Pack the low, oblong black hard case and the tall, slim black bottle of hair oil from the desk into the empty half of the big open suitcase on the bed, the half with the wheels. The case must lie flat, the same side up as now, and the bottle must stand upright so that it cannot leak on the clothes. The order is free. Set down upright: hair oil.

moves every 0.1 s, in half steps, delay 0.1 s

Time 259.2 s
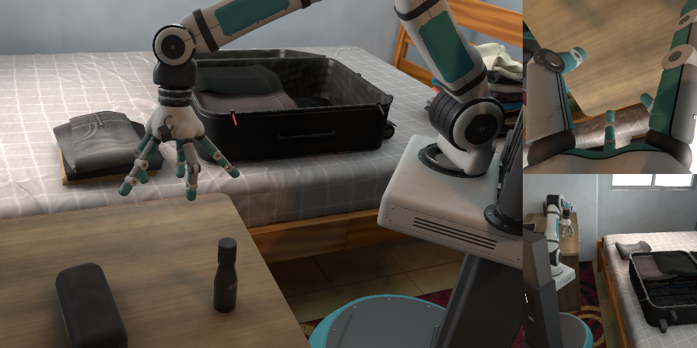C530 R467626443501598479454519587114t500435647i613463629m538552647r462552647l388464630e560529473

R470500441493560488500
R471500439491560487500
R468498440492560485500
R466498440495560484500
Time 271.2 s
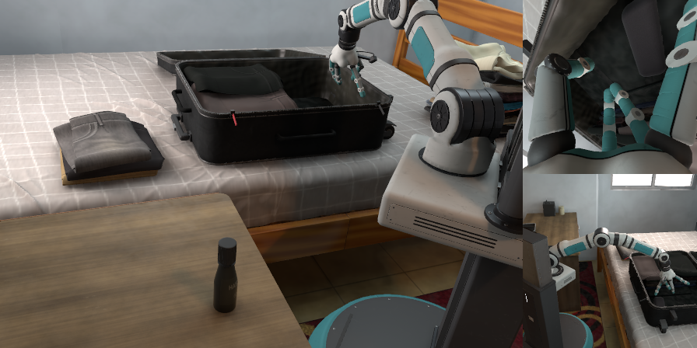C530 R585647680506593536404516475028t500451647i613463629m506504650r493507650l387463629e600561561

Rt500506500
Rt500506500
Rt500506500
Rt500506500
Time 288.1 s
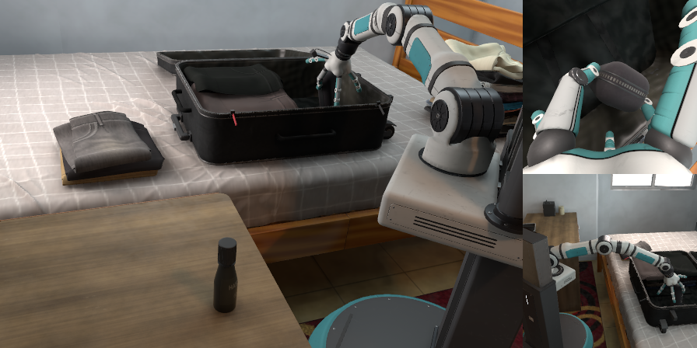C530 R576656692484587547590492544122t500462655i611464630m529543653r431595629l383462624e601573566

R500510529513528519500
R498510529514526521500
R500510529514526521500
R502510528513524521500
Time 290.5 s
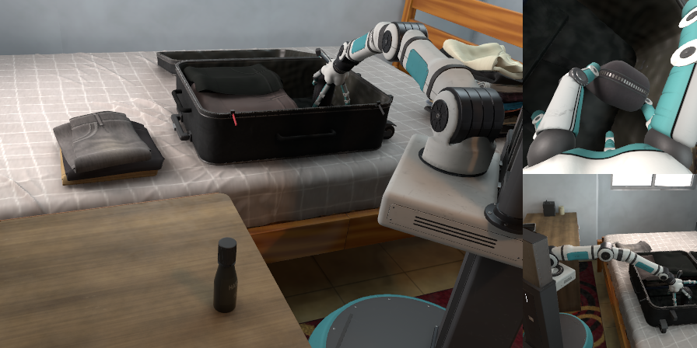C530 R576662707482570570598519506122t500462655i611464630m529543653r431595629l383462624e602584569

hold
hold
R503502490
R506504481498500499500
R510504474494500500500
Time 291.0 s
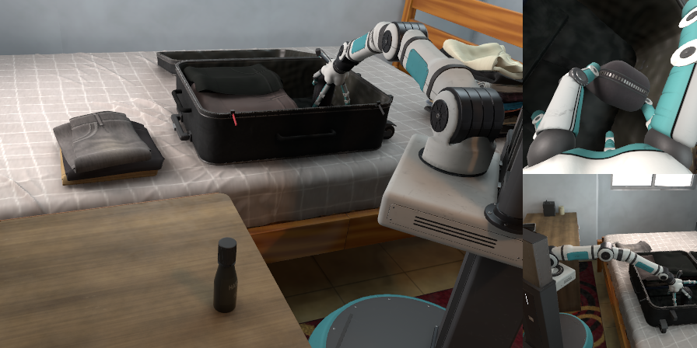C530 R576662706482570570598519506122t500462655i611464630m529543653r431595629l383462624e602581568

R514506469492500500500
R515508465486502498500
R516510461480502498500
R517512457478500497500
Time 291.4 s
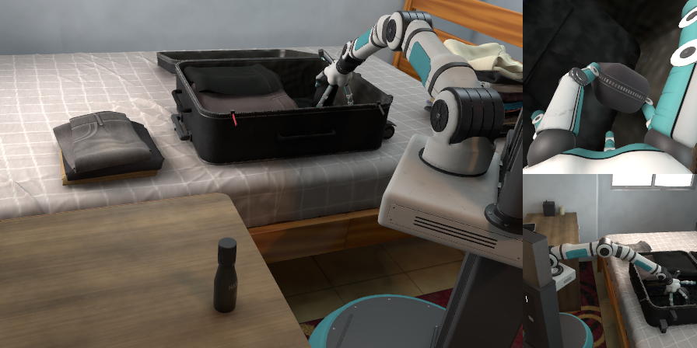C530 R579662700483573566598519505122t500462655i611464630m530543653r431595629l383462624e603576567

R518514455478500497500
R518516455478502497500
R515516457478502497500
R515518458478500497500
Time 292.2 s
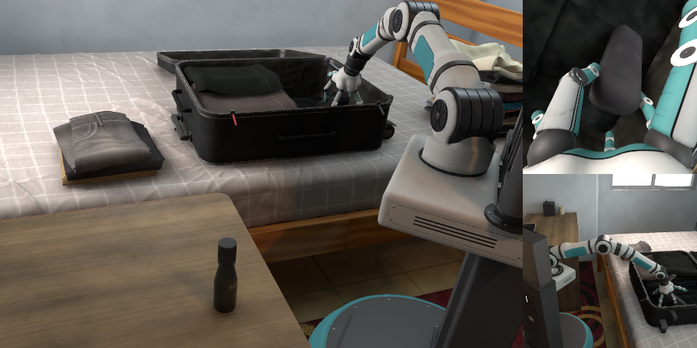C530 R586670681486591538599516498122t500463654i611464630m529544653r431595629l383462624e605571566

R512524474480498496500
R511528478480498496500
R509530484482500497500
R505532489488500498500
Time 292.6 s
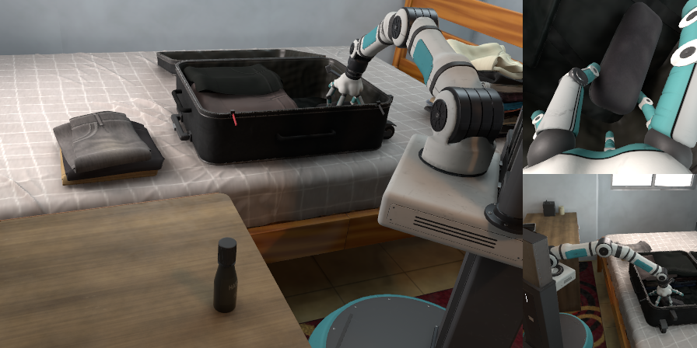C530 R588676676488596524599513497122t500463654i611464630m530543653r431595629l383462624e606578568

R504532493494498500500
R502528494498498501500
R501524496499500502500
R501526496498500501500
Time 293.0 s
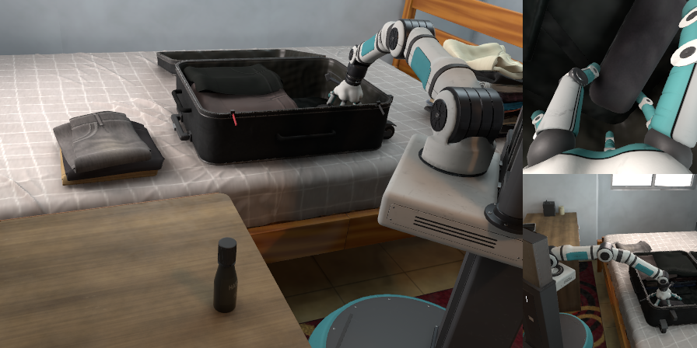C530 R589683674488597519599513497122t500463654i611464630m529543653r431595629l383462624e606583569

R502524499498498501500
R501518498
R501512498
R501510498499500502500
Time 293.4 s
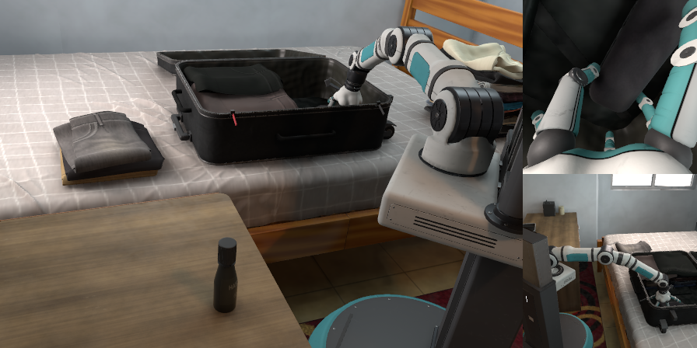C530 R589687674487598518599514497122t500463654i611464630m530543653r431595629l383462624e606587570

R501510498
R501506498
hold
hold
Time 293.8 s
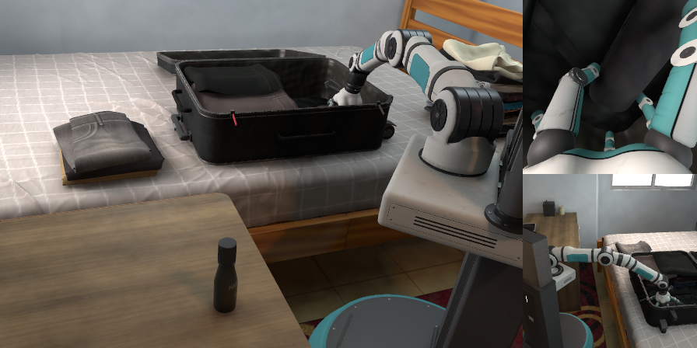C530 R589689674487597518599514497122t500463655i611464630m530543653r431595629l383462624e606589570

Rt500506499m496491499l499500499
Rt500501500m500500501l499500500
Rt500499500m500501500
hold
Rt500499499m500500499l501500501
Rt500500499m500499499r501499501l500500501
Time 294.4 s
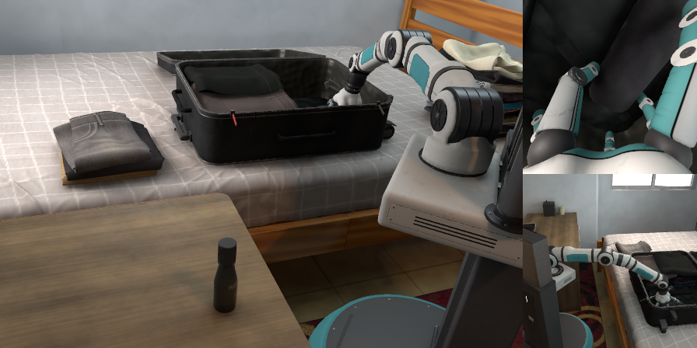C530 R589689674486598518599514497125t500461655i611464630m530545653r431595629l385463626e606589570

Rt500498498m502501498r502498502
R500500500t500499496i501500500m501498496r508489510
Rt500497495i501499500m502500495r510487511l502501502
Rt500495495m502501496r511485512l501500501
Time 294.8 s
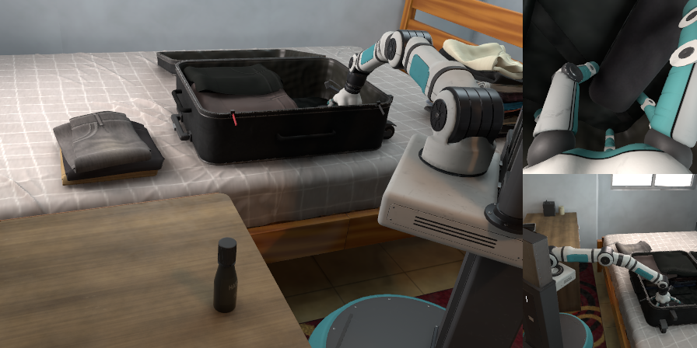C530 R589689674486598517599514497118t500459650i613464629m532544649r437586637l386463629e606589570

Rt500491496m503504497r508488508
Rt500486498m504505499r506492506
Rt500485499
R501492498t500489500r502497502
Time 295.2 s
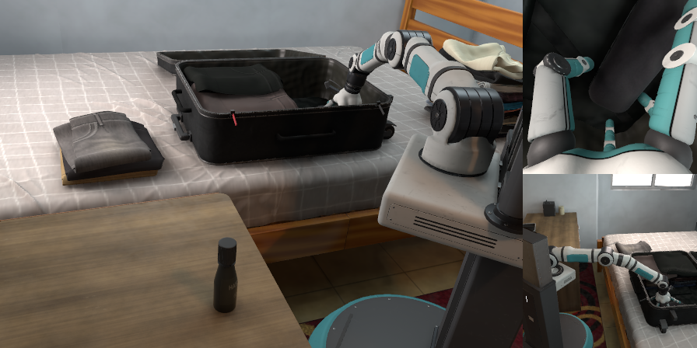C530 R589689674486598517599514497123t500445647i612463630m535549646r446575646l387463629e606589570

R501476498
R501454498
R501428498
R501404498
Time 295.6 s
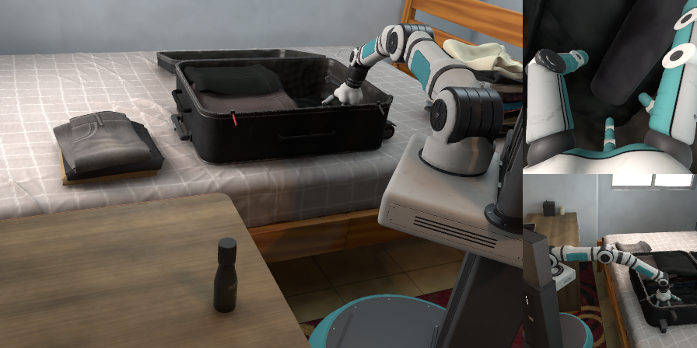C530 R589679674486597518599514497126t500439647i612463630m536549646r447573647l387463629e607582569

R501388496
R500380494
R493376488498496499500
R482390469499492498500
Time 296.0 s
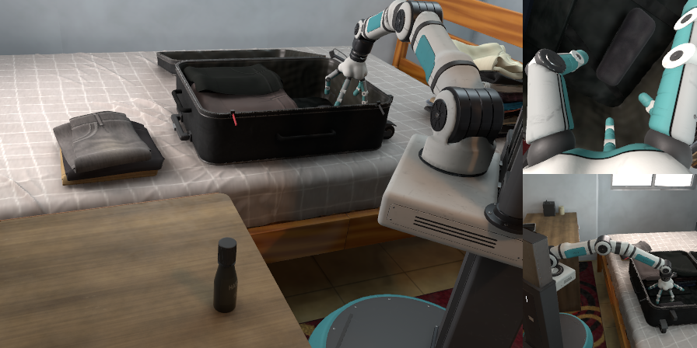C530 R588653673486597517599514498126t500439647i612463630m536549646r447573647l387463629e607566564

R464418439501488498500
R451444414499484498500
R442466401499480496500
R438484395499478496500
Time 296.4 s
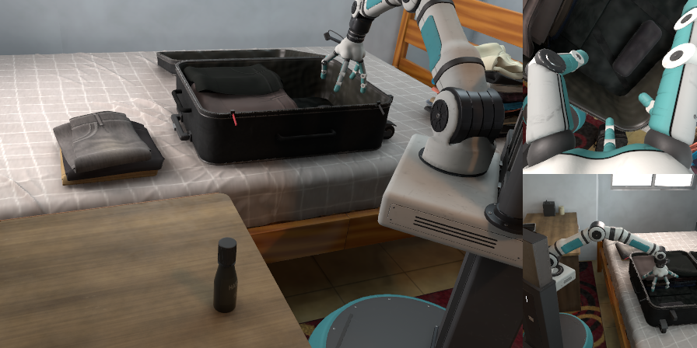C530 R580640659486598517599512508126t500439647i612463630m536549646r447573647l387463629e604550555

R435488392499478496500
R435488392499480498500
R435488390499478498500
R437488391499478498500
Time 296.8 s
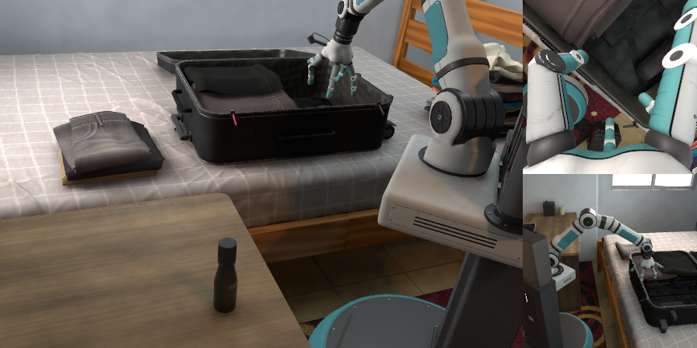C530 R564637633487598514596509527126t500439647i612463630m536549646r447573647l387463629e598531536

R436488393499478498500
R436488393499478498500
R436488393499478498500
R436488393499478498500
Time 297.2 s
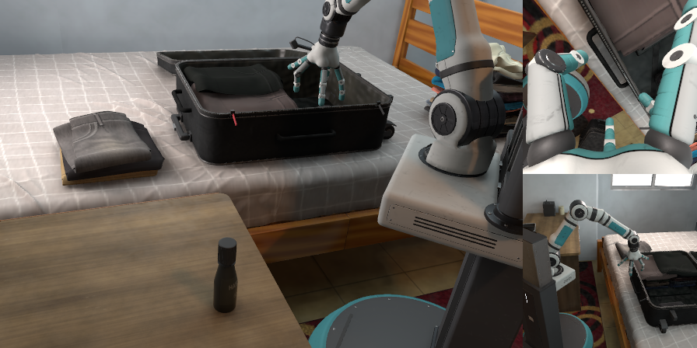C530 R551634612487598513591507541126t500439647i612463630m536549646r447573647l387463629e596524525

R437488391499478498500
R439488392499478498500
R441488392499478498500
R441488390499478498500
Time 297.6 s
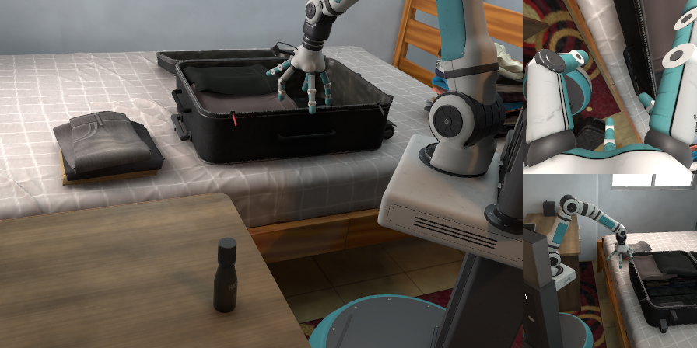C530 R535631585488599511582504557126t500439647i612463630m536549646r447573647l387463629e595516509

R444486389498478499500
R446486389498476499500
R448488388498476499500
R451488387499476498500r501499500
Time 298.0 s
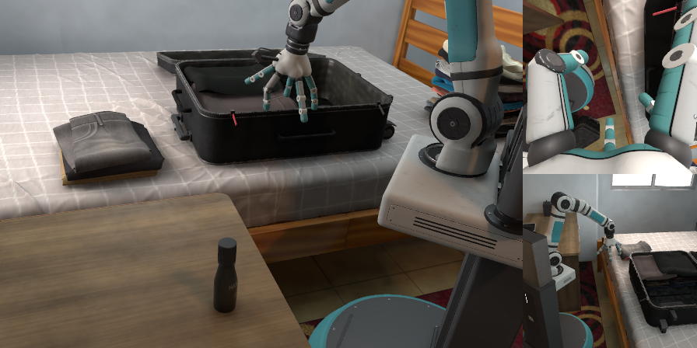C530 R523628560487599508570503571126t500439647i612463630m536549646r447573647l387463629e596513498

R453486385499476498500
R456486384498476499500r501498500
R460488383496474499500r501498500
R462486384496474499500r502498500
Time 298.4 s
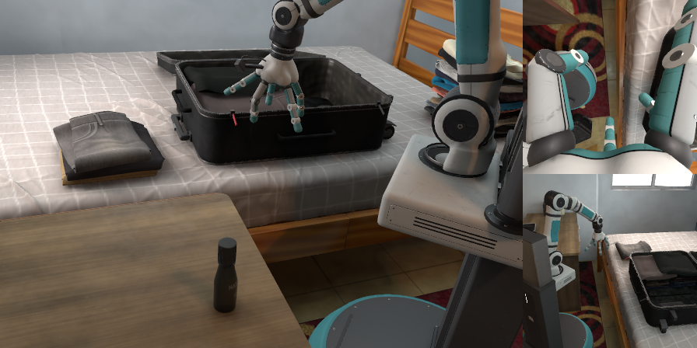C530 R514625537488599507558502582124t500439647i612463630m536549646r448571647l387463629e598512492

R465486383498474499500r502498500
R470486380498474499500
R472486379498474499500r501498500
R474486379498474501500r501498500
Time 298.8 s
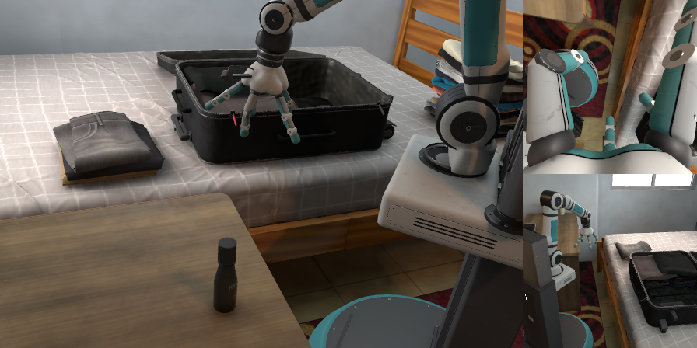C530 R506621507488599504538501593122t500439647i612463630m536549646r450568647l387463629e600511485

R478484380496474501500r502498500
R482484380496472499500r502498500
R485484378498472499500
R489484378498472499500r501498500
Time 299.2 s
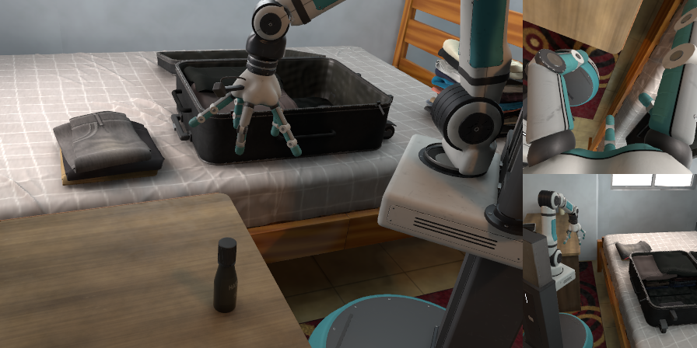C530 R501618479488599501518501598119t500439647i612463630m536549646r453565647l387463629e600511482

R494486377498472501500r501498499
R496484375498472501500r502498499
R496484375498472499500r502498500
R495484377498472501500r501498500
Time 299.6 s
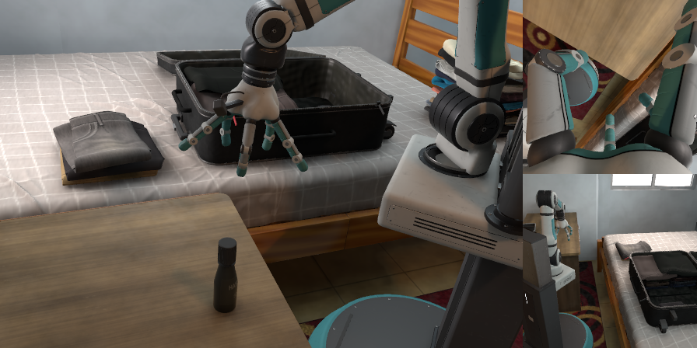C530 R500614452488599498496501600117t500439647i612463630m536549646r455563647l387463629e597512477

R495486377498472501500r501498500
R496486375498472501500r502497500
R496488375498472501500
R497492378498472501500r502498500
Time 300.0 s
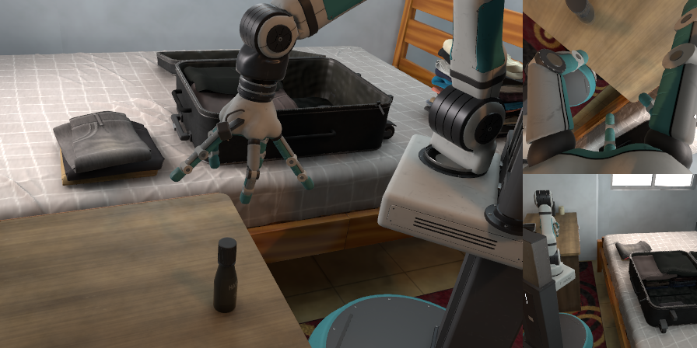C530 R499611424488599496475501597115t500439647i612463630m536549646r456560647l387463629e592514470

R498500384498474501500r502498500
R497510399498478501500r502497500
R499524433498484501500
R500528466498492499500r502497500
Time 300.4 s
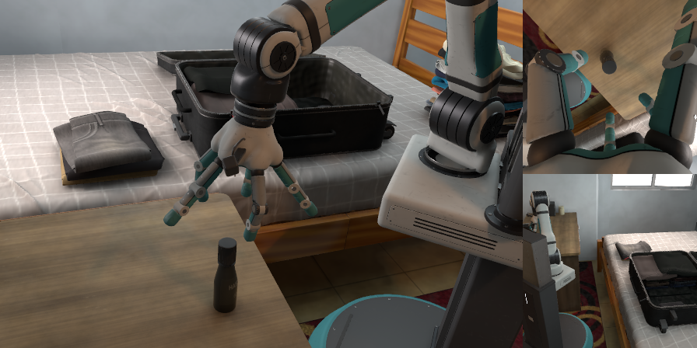C530 R499613402488599493459501591113t500439647i612463630m536549646r459557647l387463629e585518461

R501516490
Rr502497500
R501500502498500501500
Rr502497500
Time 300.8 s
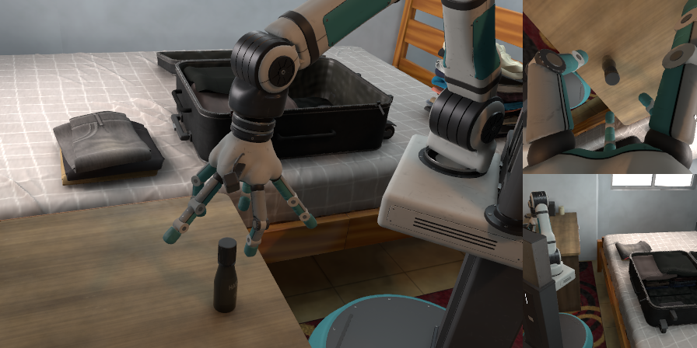C530 R499615401489599492458502591110t500439647i612463630m536549646r461554646l387463629e584518461

hold
R502502501r502497500
hold
R503502503r502497500
R503502505
hold
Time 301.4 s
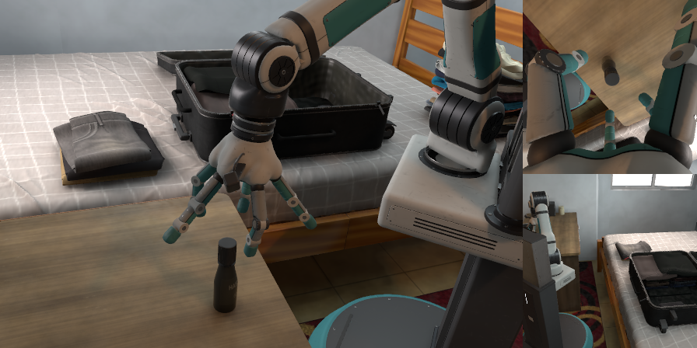C530 R499615401489599492458502591107t500439647i612463630m536549646r463550646l387463629e584518461

hold
R498516499m499499500
R494534498t500503500m497497500r503497500
R492552498t500507500m495494500r505494500
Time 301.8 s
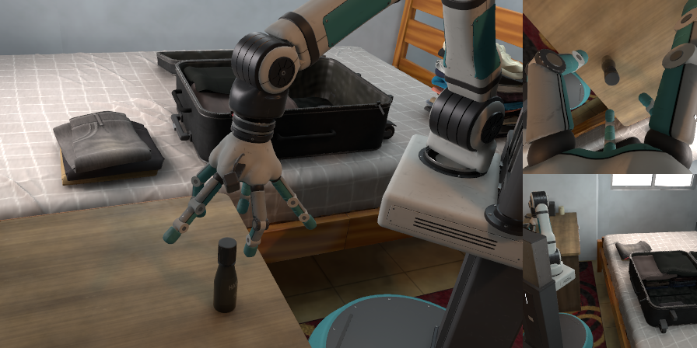C530 R498618401489599492458502591106t500439647i612463630m536549646r464550646l387463629e582519460

R492564498t500509500m494492500r506492500
R496574501t500510500m494491500r506491500
R499572502t500511500m494490500r507490500
R502560501t500511500m493490500r507490500
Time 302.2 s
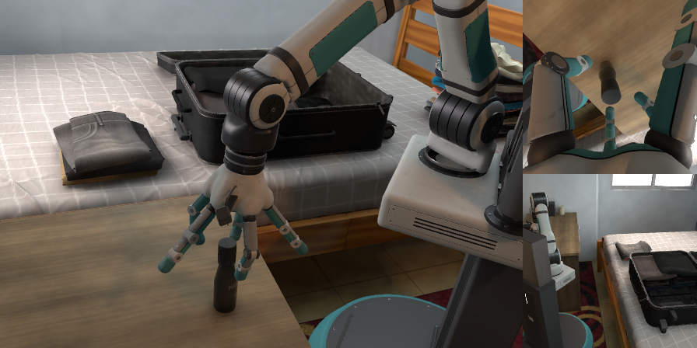C530 R497632400489599492458502591084t500450647i612463630m529540647r471540647l387463629e577523456

R502546501t500511500m494491500r506491500
R502534501t500505499m498497499r502497499l501501501
R501528502t500513496i498501502m493491497r506491497l503501503
Rt500502500i500500499m499499500r501498500l500501500
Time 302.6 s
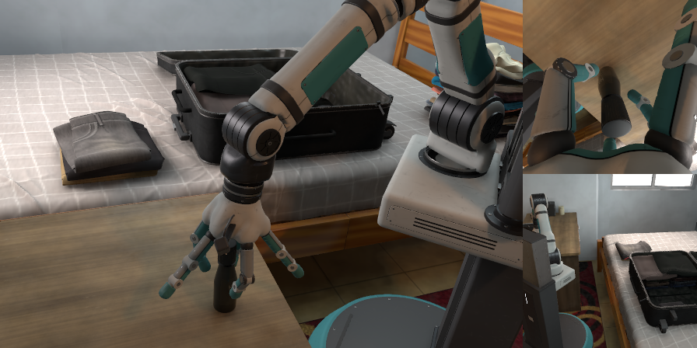C530 R497641400489599492458502591062t500461647i612463630m523531646r477532646l387463629e574525454

R502506501t500505499i499500500m497497499r503497499l501500500
Rt500496502i502499498m501502502r499502502l499500499
hold
Rt500499501i501500499m501501501r499501501
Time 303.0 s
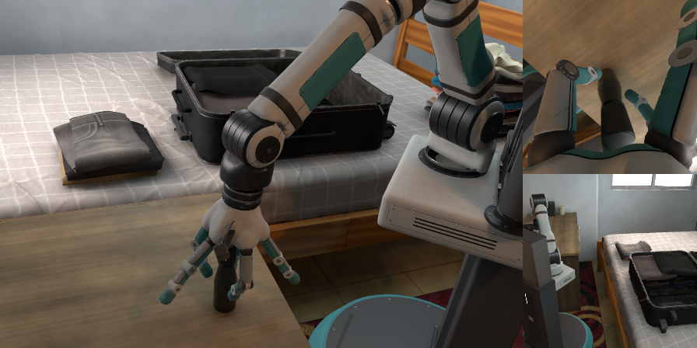C530 R496643400489599492458502591055t500465646i613463629m521529646r479529646l391465632e573525454

Rt500504500m498497500r502497500l497499497
Rt500505500m497495500r503496500
Rt500505500r503496500
Rt500505500m497496500r503496500
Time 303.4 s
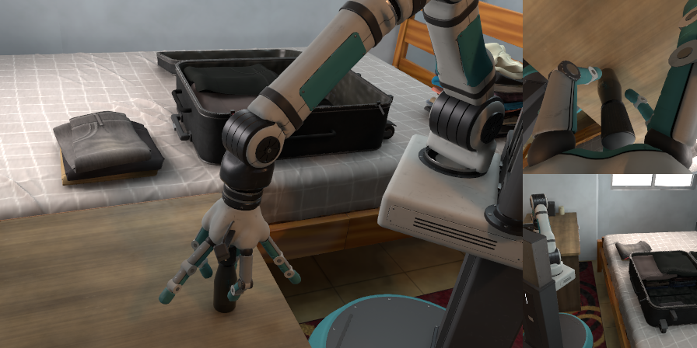C530 R496643400489599492458502591049t500468647i612463629m519526647r481527647l389464631e573525454

Rt500505500m497496500r503496500
Rt500505500m497496500r503496500
Rt500505500m497496500r503496500
Rt500505500m497496500r503496500
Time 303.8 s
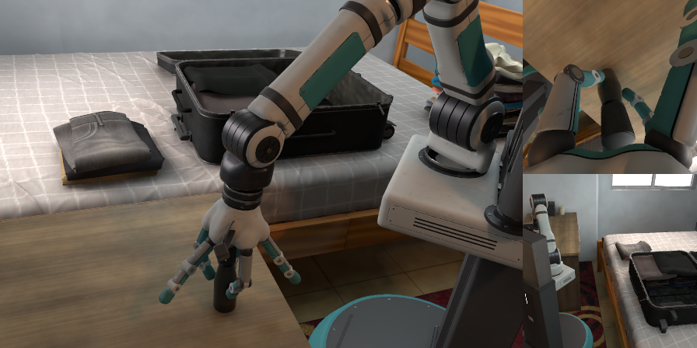C530 R496643400489599492458502591038t500474647i613463629m516522647r484523647l389464631e573525454

Rt500500499m496495500r500499500
Rt500509495i499500502m495493496r505493496l499499499
Rt500519490i497501503m490487491r510486491l502500501
R501498502t500520489i494502505m490487490r511486491l505502504
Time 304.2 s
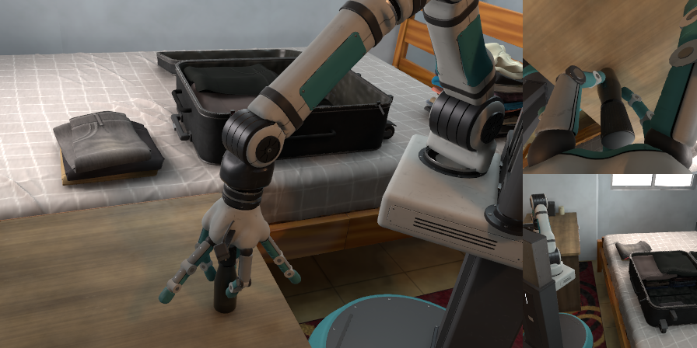C530 R496643400489599492458502591035t500475646i613463629m514520648r484521647l390464631e573525454

R503480505t500518491i494502505m492488492r510487493l506502505
R503458511500502500500i494502505l506502505
R504442537501510498500i494502505m492487493l506502505
R505436566501518498500t500517491i494502504r509487492l506502504
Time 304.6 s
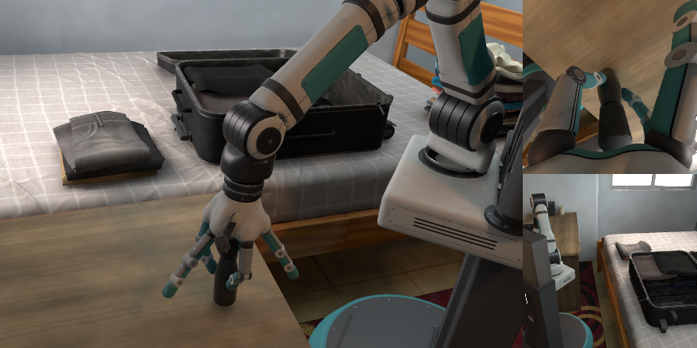C530 R497637402489599492460502591033t500477646i605466635m514520646r485521646l396466637e577522457

R504450595499524498500i494502504l505501503
R507470615499528496500t500519489i494502504m491485491r510485491l503501502
R506486623501532496500t500521489i493502504m490484491r511484491l504501502
R506494625501532496500t500523487i493502504m489483489r512482489
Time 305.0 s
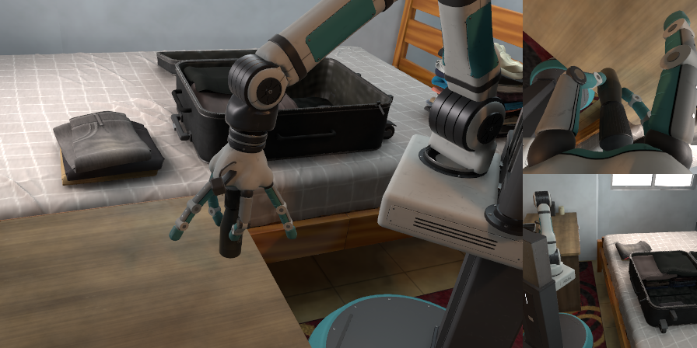C530 R498627424490599494478504598033t500477646i598468640m514519646r485521646l402468641e585516469

R506502625501532496500t500524486i493502504m488482488r513481488l503501502
R505504627501532496500i495502503l504501502
R505506627501532496500
R508506626503532497500
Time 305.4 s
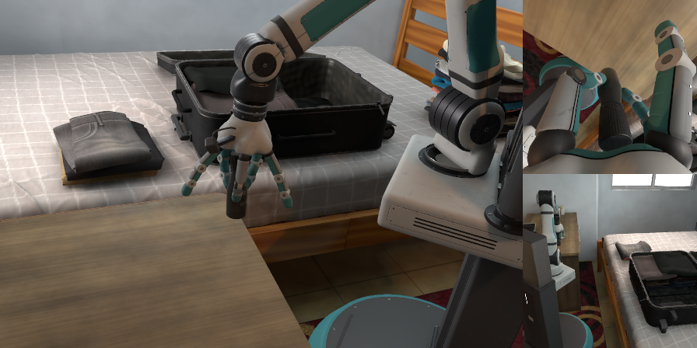C530 R499627452491600496503505600032t500477646i590470645m514519646r485521646l407469644e590514477

R510506624502532499500l502501501
R512506625502532499500
R514506626502530499500
R516506626503530497500
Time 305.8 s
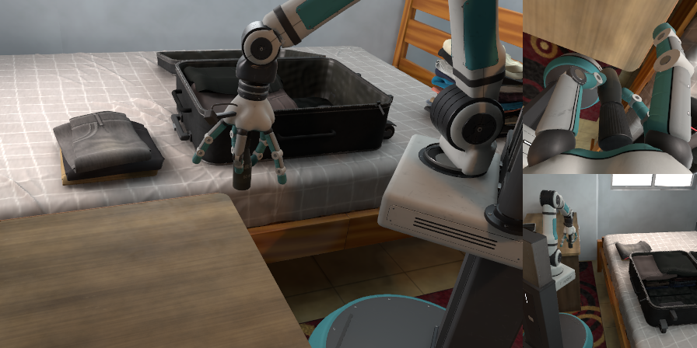C530 R501628480492600498527504596032t500477646i590471645m514519646r485521646l409470645e592513483

R518506625503530497500
R520506625502530499500
R525506625502530499500
R527506623502530499500
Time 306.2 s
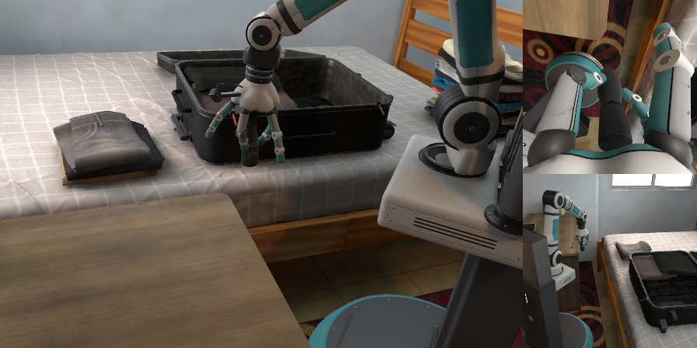C530 R505629508494600500549503587032t500477646i590471645m514519646r485521646l409471645e592513488

R529506624504528499500
R534506623504528499500
R536504622502528499500
R536504622502528499500
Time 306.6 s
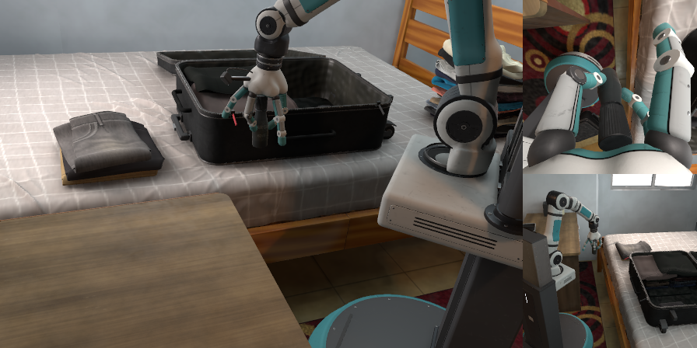C530 R512630535495600502567502574032t500477646i590471645m514519646r485521646l409471645e591514495

R538506622504528499500
R541506621504528499500m489482489r512481488l501500500
R541506619504526501500
R543506620504526501500
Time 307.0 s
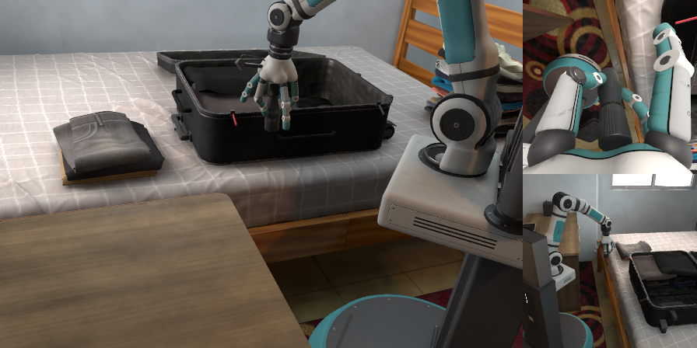C530 R519630558496600504580501560032t500477646i590471645m514519646r485521646l410471645e590516501

R547506619502526499500
R548506617502526499500
R548504617504526499500
R551504616504526501500
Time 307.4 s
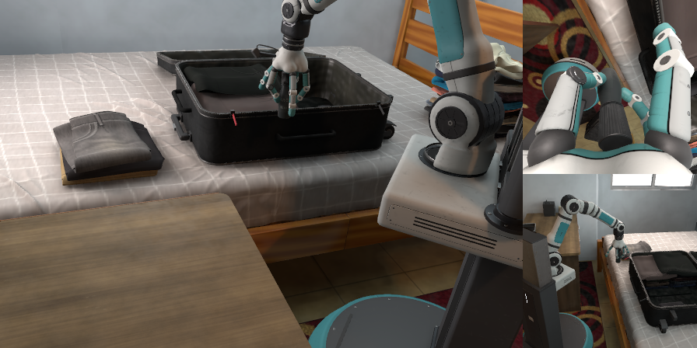C530 R529631584497600506590501543032t500477646i590471645m514519646r485521646l410471645e589520513

R552506616504526501500
R552506616504524499500
R551504614504524499500
R552504612504526501500
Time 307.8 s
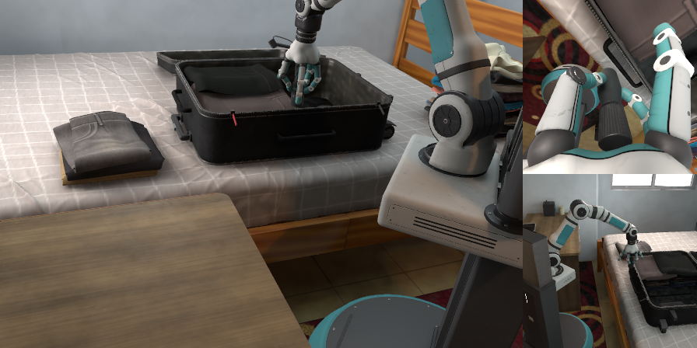C530 R542632613498600508597500523032t500477646i590471645m514519646r485521646l410471645e589528530

R551504614504526501500
R551506614504524501500
R552508612504524501500
R552514610504524501500
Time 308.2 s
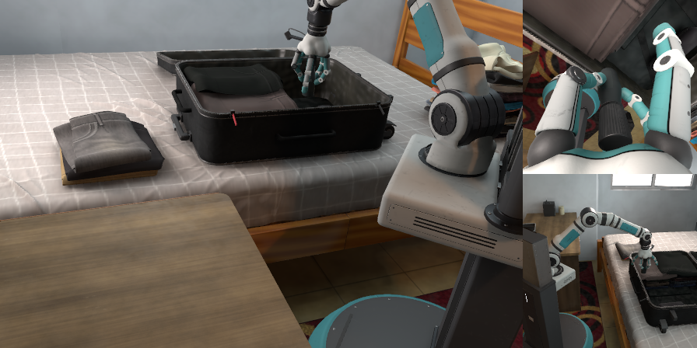C530 R553633639499600510600501503032t500477646i590471645m514519646r485521646l410471645e590541545

R548534604504524501500
R542556594504522501500
R533584571504516501500
R521608546504510501500m490481489l501500500
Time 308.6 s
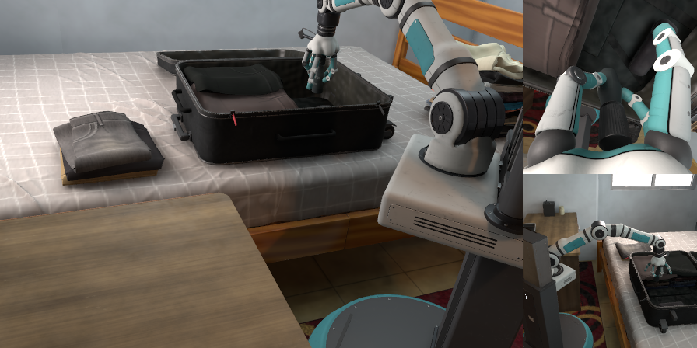C530 R564642661500599511599502486032t500477646i590471645m514519646r485521646l410471645e592562560

R510620522
R502622507
R498608499
R499588498
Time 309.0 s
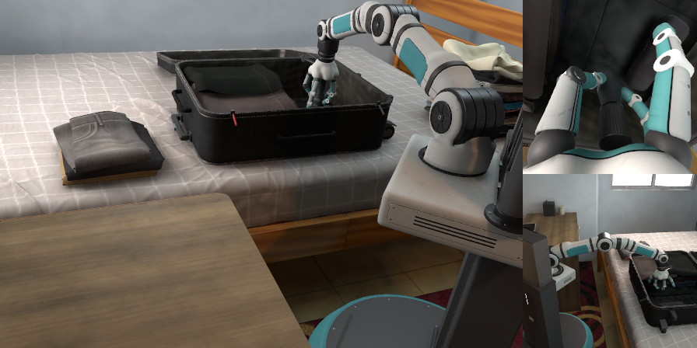C530 R566665666500599512598502483032t500477646i590471645m514519646r485521646l411471645e592575564

R499564498
R499546496
R499522498
R501506498
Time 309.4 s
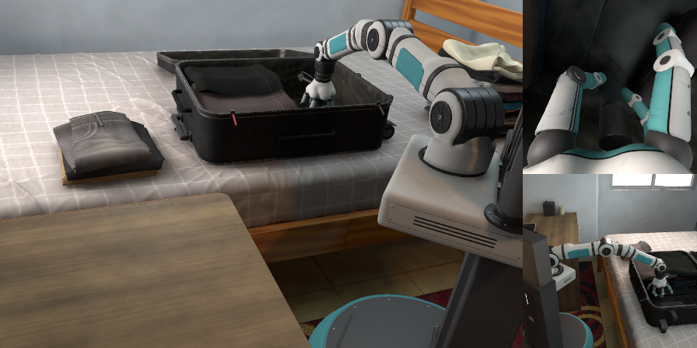C530 R566681666500599512599502483032t500477646i590471645m514519646r485521646l411471645e591584566

hold
hold
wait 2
R499498498
hold
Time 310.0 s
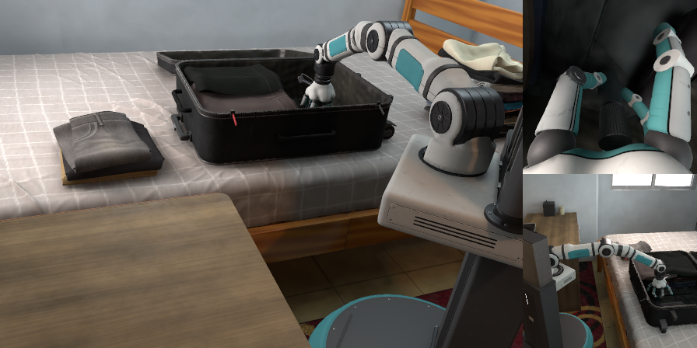C530 R565681666500599513599502483032t500477646i590471645m514519646r485521646l411471645e591583566

R499498496
hold
hold
hold
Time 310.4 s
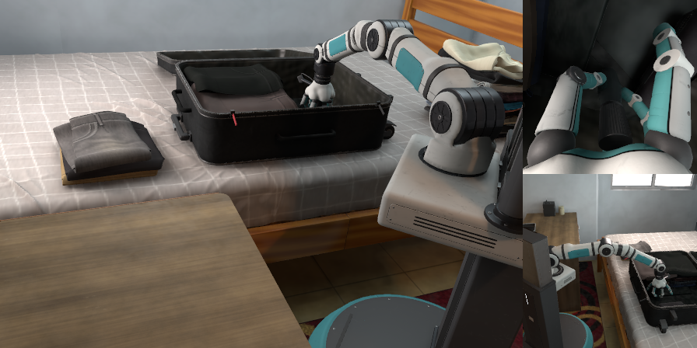C530 R565681665500599513599502483032t500477646i590471645m514519646r485521646l411471645e591583566

R502502499
R502506499
R501510498
R501512498
R501512498
